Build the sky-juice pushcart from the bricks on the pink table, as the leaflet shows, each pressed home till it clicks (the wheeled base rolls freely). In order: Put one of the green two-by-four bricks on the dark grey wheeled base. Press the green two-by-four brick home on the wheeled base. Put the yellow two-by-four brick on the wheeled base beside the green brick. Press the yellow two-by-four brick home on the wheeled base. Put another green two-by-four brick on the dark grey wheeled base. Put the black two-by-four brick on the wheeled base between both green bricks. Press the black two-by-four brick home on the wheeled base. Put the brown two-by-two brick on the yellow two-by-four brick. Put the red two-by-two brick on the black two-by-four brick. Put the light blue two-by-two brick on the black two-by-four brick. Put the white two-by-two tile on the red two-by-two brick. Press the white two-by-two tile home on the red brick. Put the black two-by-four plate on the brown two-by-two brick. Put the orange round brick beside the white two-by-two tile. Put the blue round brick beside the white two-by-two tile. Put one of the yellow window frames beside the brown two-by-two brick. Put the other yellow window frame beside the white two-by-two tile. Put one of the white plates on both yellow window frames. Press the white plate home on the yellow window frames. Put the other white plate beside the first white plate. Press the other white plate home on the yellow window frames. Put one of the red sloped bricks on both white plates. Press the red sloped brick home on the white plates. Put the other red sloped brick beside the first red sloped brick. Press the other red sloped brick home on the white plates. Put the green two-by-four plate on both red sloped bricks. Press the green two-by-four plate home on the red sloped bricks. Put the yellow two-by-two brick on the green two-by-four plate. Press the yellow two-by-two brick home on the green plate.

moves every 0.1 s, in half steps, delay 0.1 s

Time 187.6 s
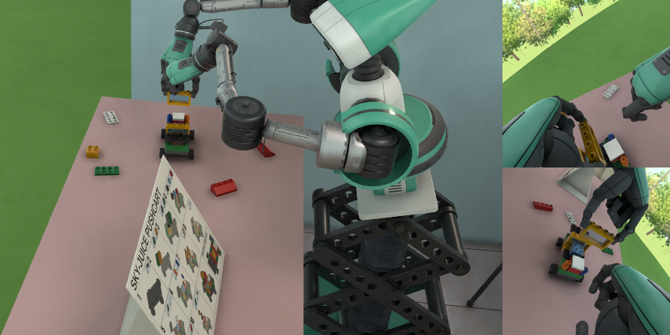C534 R471786762500600500469500405026t516518606i516576608m506543574r490540566l479539560e558728792 L472776730500597524600500501039t515489624i515416625m506455563r490458556l478458551e514735633

L497518503500498500500
L499516499500498500500
hold
L500504500
hold
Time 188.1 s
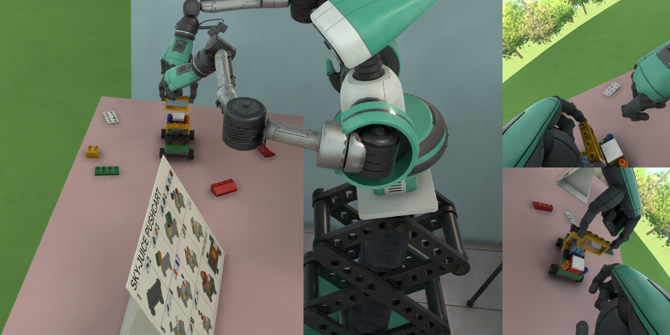C534 R471786762500600500469500405026t516518606i516576608m506543574r490540566l479539560e557727792 L471779730499597524600500503039t515489624i515416625m506455563r490458556l478458551e514736634

hold
hold
L502500490501500499500
L504504483
L503520486501498499500
L502534496
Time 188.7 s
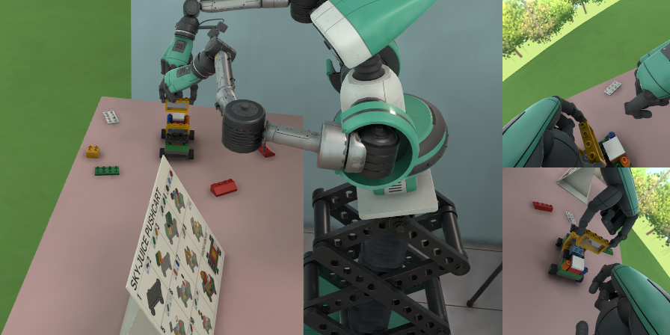C534 R471786762500600500469500405026t516518606i516576608m506543574r490540566l479539560e557727792 L472780728499597525600500503039t515489624i515416625m506455563r490458556l478458551e514737632

L501534501
L501522501
L501510501
L500506500
L500508503
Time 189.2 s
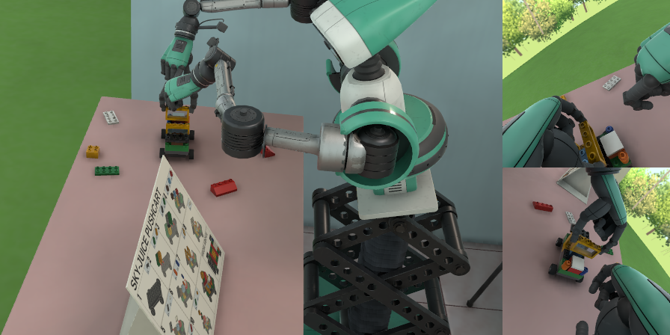C534 R471786762500600500469500405026t516518606i516576608m506543574r490540566l479539560e557727792 L472786728500597525600500504039t515489624i515416625m506455563r490458556l478458551e514740632

L500510500
L500506500
hold
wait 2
Lt502482498r500499500
hold
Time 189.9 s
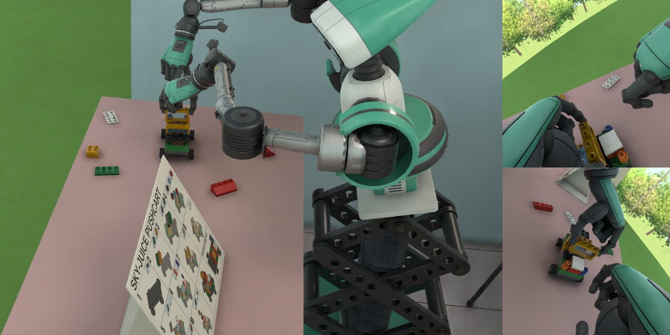C534 R471786762500600500469500405026t516518606i516576608m506543574r490540566l479539560e557727792 L472788728500597525600500504039t515489624i515416625m506455563r490458556l478458551e514741632

L500496500
L501492501
L504494504500498500500
L508498506
L507502505500498500500
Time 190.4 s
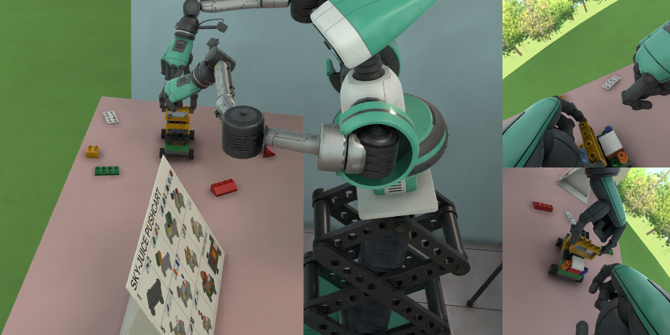C534 R471786762500600500469500405026t516518606i516576608m506543574r490540566l479539560e557727792 L472787729499597525600500504039t516489624i515416625m506455563r490457556l478458551e514741633

L503504503
L500510500
L500516500
L501514499
L500508500e499496501
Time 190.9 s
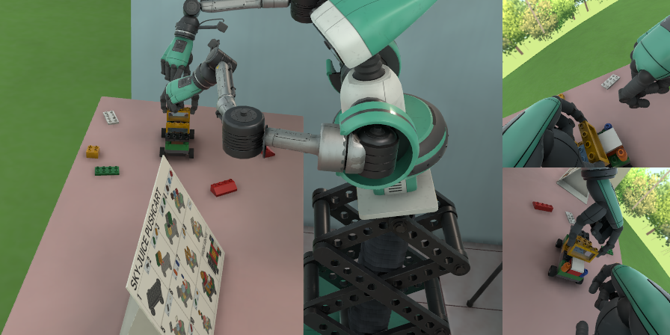C534 R471786762500600500469500405026t516518606i516576608m506543574r490540566l479539560e557727792 L473789729499597525600499505039t516489624i515417625m506455563r490457556l478458551e514742633

hold
hold
hold
hold
L500496500
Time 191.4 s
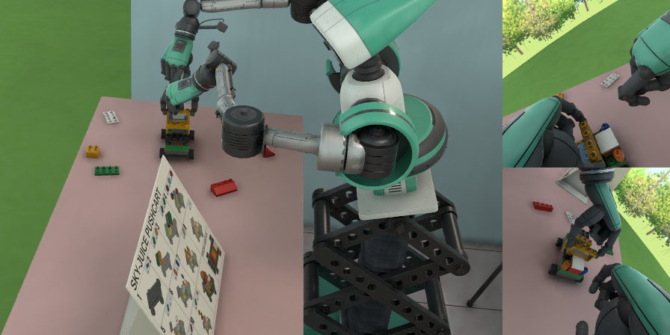C534 R471786762500600500469500405026t516518606i516576608m506543574r490540566l479539560e557728792 L473790729499597525600500505039t516489624i515417625m506455563r490457556l478458551e514741633

L500492500
L500492497507500502500
L502496496513502502500
L500502494511502501500
hold
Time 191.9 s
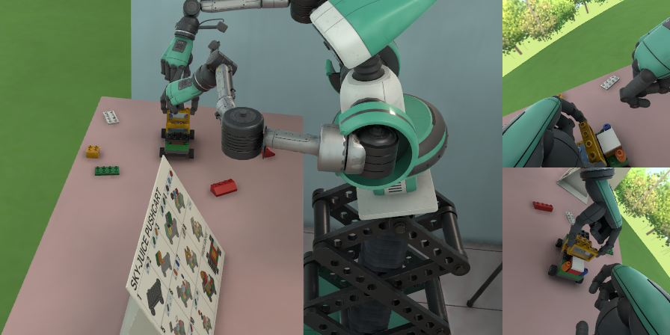C534 R471786762500600500469500405026t516518606i516576608m506543574r490540566l479539560e557728792 L473789729498596529600500504039t516489624i515417625m506455563r490457556l478458551e513741631

L500504500
L501506501t499482498
hold
L501504499
hold
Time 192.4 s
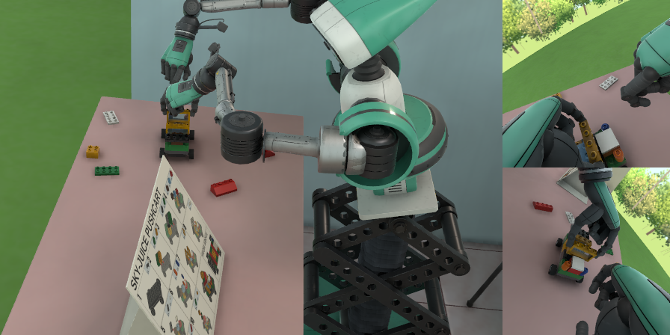C534 R471786762500600500469500405026t516518606i516576608m506543574r490540566l479539560e557728792 L473790729499595531600500504039t515489624i515417625m506455563r490457556l478458551e513743630

hold
hold
hold
hold
hold
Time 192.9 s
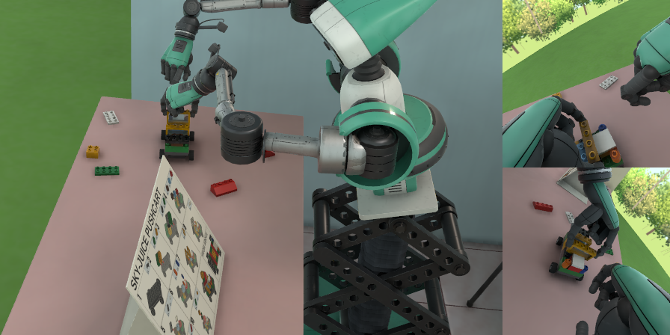C534 R471786762500600500469500405026t516518606i516576608m506543574r490540566l479539560e557728792 L473790729499595531600500504039t515489624i515417625m506455563r490457556l478458551e513743630

hold
hold
hold
L499506496506498503500
L499512493510498505500
